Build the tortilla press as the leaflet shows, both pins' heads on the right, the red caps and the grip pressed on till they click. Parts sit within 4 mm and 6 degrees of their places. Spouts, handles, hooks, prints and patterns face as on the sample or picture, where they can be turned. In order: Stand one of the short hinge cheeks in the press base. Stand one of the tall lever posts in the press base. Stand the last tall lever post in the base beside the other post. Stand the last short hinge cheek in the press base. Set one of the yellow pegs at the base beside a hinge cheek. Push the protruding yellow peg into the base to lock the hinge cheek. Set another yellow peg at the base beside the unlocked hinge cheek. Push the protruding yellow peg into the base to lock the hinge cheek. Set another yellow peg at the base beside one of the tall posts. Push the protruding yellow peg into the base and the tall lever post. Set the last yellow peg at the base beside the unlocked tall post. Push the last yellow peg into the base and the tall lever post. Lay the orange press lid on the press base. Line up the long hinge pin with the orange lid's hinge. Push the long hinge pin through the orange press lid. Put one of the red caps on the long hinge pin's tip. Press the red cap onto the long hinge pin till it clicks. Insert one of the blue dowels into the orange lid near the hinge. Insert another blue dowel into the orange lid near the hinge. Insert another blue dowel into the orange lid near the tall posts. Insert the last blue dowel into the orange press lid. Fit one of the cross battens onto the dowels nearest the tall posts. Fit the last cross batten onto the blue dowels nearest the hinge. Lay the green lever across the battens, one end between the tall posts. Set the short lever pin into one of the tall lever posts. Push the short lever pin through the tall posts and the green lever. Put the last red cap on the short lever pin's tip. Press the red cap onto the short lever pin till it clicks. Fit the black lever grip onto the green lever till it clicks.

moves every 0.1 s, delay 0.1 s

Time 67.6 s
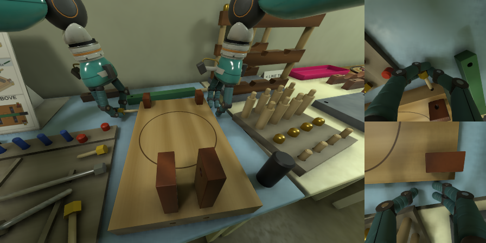C540 R528553333492600499488500599028t500477645i512522646m488522646e586479285 L451555331514599502528494596001t500511643i512503643m488483646e397492273 E500540

L513500502t500484493i500501500m500523490
L514500502
L515499501
Ri500500501 L511499501
hold
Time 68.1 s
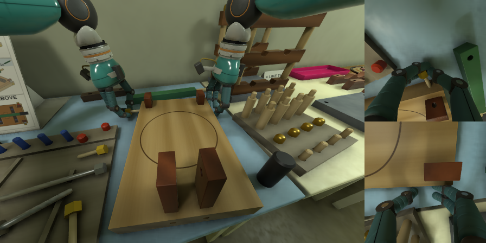C540 R528553333492600499489500599027t500477645i512520646m488522646e586479285 L457555332514599502527494596001t500511644i512502643m488483646e400492275 E500540

R498500499i500501501
hold
Ri500502500 Lt500491496i500501500m500514495
L501500499t500499500i500501500m500501500
L500500499t500501500i500499500m500499500
Lt500502500i500497500m500498500
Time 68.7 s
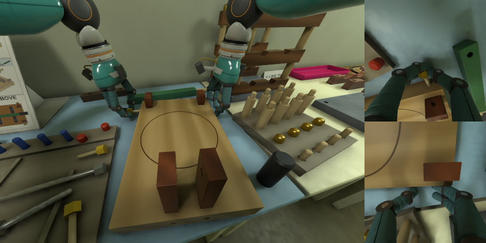C540 R528553333492600499489500599027t500477645i512521646m488522646e586479285 L457555332514599502527494596003t500512644i512502644m488481646e400492274 E500540

Ri500502501 Lt500504500i500495500m500497500
Lt500508500i500487501m500493500
Lt500508501i500476503m500492500
Lt500506501i500472503m500492500
Ri500501500 Li500477502m500498500
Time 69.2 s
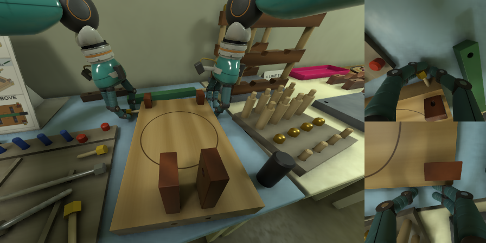C540 R528553333492600499489500599028t500477645i512522647m488522646e586479285 L457555332514599502527494596023t500520645i512487645m488473646e400492274 E500540

Lt500502500i500494501m500503500
L494499500i500503500m500506500
Ri500499499 L485499499t500501500i500506500m500506500
L481500501499494501500i500504500
L485500505498482504500
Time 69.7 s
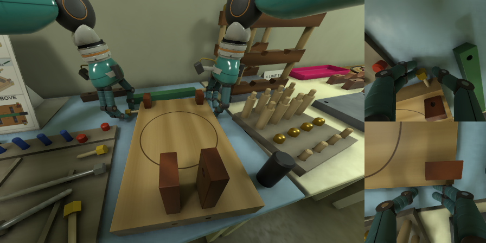C540 R528553333492600499488500599028t500477645i512522647m488522646e586479285 L452555332514599502524494597028t500522645i512478646m488477646e398492273 E500540

L492498508497475506500e506494507
Ri500499500 L497498509497475505500
L502498508498481504500
L509499505499491502500
L516499503
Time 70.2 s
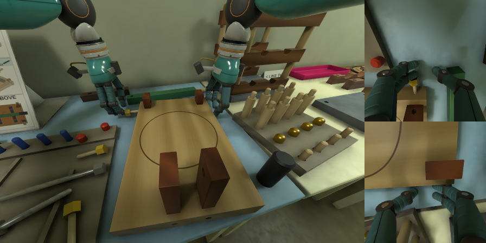C540 R528553333492600499488500599028t500477645i512521646m488522646e586479285 L451554335505600501488499599027t500522645i512479646m488478646e402490277 E500540

R498500500 L521500502500500500500
R496500500 L523500501
R495500499 L519500501
R493500499i500502501 L515500501
R490500499 L512500501m500499501
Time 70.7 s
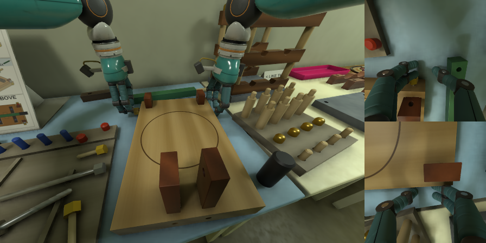C540 R528553333493600499489500599027t500477645i512520646m488522646e586479285 L457554336504600501488499599027t500522645i512479646m488479646e408490279 E500540

R488500498 L512500501
R486500498i500503501 L513500501
R485500497499498502500 L514500501
hold
hold
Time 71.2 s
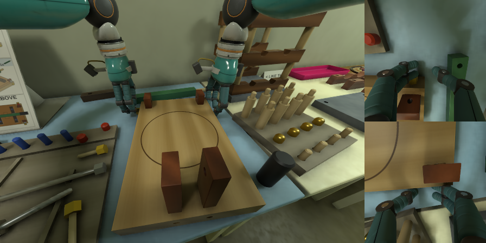C540 R527553334494600499491500600027t500477645i512520646m488522646e585479285 L458554337503600501488500599027t500522645i512479646m488478646e409490280 E500540

Ri500503501 L514500500m500500501
hold
Rt500502500i500501501m500499500
R487500497t500503499i500499500m500498499 L511500501
R490500498t500506498i500496499m500495499 L508500500
R492500498t500508497i500493498m500494498 L504500500
R495500498 L501500500
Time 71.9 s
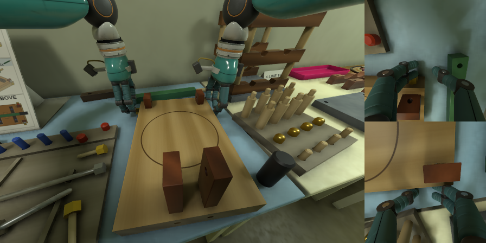C540 R527553334493600499491500600022t500481644i512520646m488519646e585479285 L458554336504600501489500599027t500522645i512479646m488478647e408490280 E500540

R498500498t500496502i500500501m500502501 L498500499
R500500498m500504502 L497501499
R501500499 L499501500
R502499500 L502500500
R506490501500498500500 L497494499
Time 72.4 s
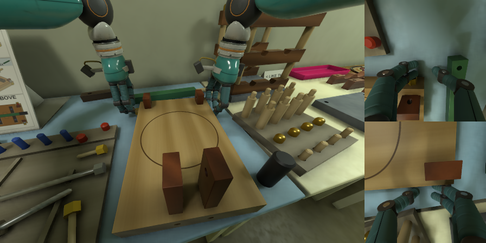C540 R527553333492600499489500599025t500479645i512521647m488520647e586479285 L457554336505600501488499599027t500522645i512479646m488478647e407491279 E500540

R511478501501495500500 L488486496m500501499
R509462500502482499500e511476499 L475476485
R501453497503467499500e506471501 L467471472500499500500
R485460491504459499500e498477503 L461472463500498501500
R472476484504457499500e489488505 L460476458500498501500
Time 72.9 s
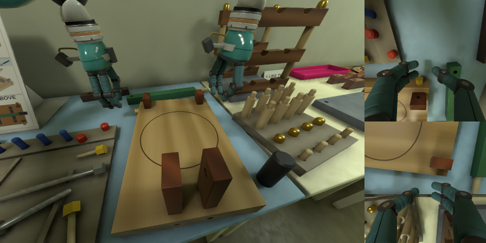C540 R530535333493600500455497589025t500479646i512521647m488520647e590468285 L446543328505600503487498599027t500522645i512479646m488479646e390484270 E500540

R465489481504457499500e483495506 L459479457500498501500
R465495481504457499500e481497506 L459478457500498501500
R466500481504456499500e480499506 L459479456500498501500
R467500482504456499500 L459479457500498502500
R468499483504457499500 L460478457
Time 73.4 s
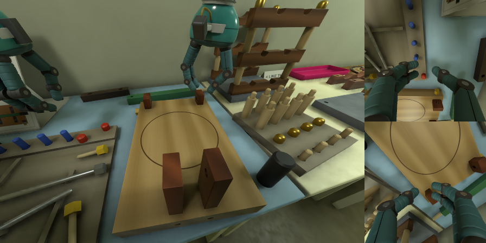C540 R511531323494600502404494527025t500479646i512521647m488520647e579467288 L424530304502600504483496599027t500522645i512479646m488479646e369470247 E500540

R470500483503457498500 L461479458499498501500
R470500483503456498500 L467482465
R470500483504456498500 L474486473
R471501483503457498500e476497503 L485493485
R470501483503457498500e474496503
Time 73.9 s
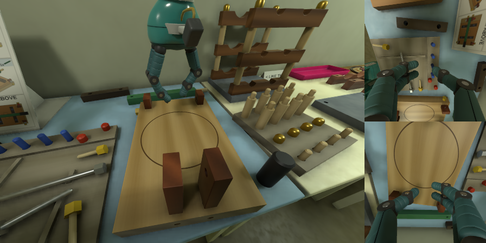C540 R493531313496600504419499441025t500479646i512521647m488520647e566466291 L406521285500600505482496598027t500522645i512479646m488479646e362449224 E500540

R469500484503456498500e472497502 L500500500
R469500483503456497500
R467499482503457497500
R466500480502457497500
R464500480502456497500
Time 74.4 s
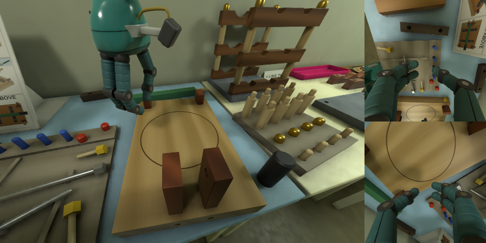C540 R477531304498600506481506402025t500479646i512521647m488520647e549465290 L406520285500600504482496598027t500522645i512479646m488479646e363449224 E500540

R463503479502456497500
R465514480502457497500
R470525483502460497500e468510490
R482532491502472498500e479513492
R493532498501486500500
